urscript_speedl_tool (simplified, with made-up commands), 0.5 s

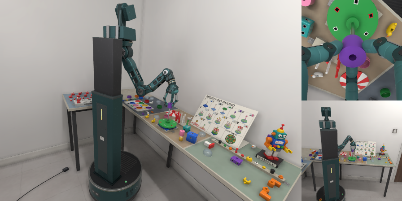R 190 380 1099, 0 100 0, -65 0 76, 31, tips 0 -23 151, 22 13 151, -20 11 151. Base. Camera 1391, 3 32 95, 100 -9 0

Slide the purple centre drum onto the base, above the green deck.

speedl(in_tool([0.000, 0.000, 0.126, 0.00, 0.00, 0.00]), a=5)
rq_move(227)
set_thumb([0.000, 0.000, 0.000])
set_index([-0.003, 0.002, 0.000])
set_middle([0.000, 0.000, 0.000])
set_base([0.000, 0.000, 0.000])
